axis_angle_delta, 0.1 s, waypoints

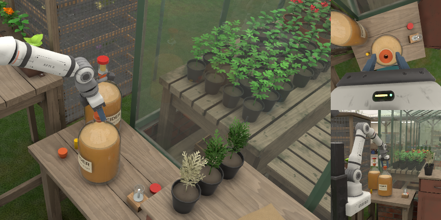R 593 -17 342, 28 -1 -96, -4 -100 0, 56. Camera 85 -1003 1369, 48 57 -67, 82 -56 11

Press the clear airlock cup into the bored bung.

position: 0.3 -1.4 5.0; rotation: -0.20 0.84 -0.51 0.3
